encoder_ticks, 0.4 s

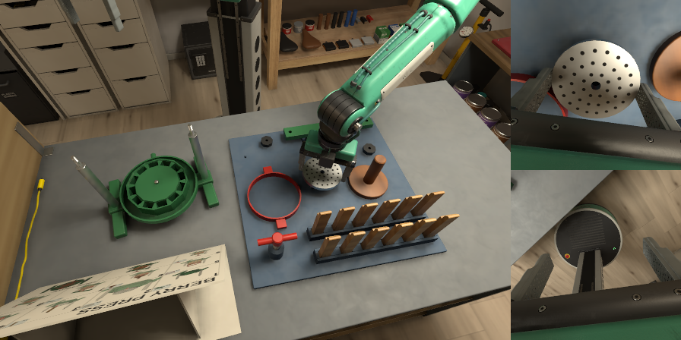R joints 93 42 -80 131 -81 97 -90, 402 -134 330, 0 0 -100, 0 -100 0, 110. L joints 82 74 -113 107 78 -62 35, 467 454 56, -1 0 -100, 3 100 0, 101. Torso joints 760. Base. Camera 922 426 684, -53 -18 -83, -30 95 -2
3107,2524,1134,3543,1132,3155,1028,110,2986,2894,760,3269,2938,1341,2441,101,760,0,0,2048

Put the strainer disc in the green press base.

3106,2525,1134,3543,1131,3154,1027,110,3048,2796,794,3218,3007,1261,2463,91,761,0,0,2048
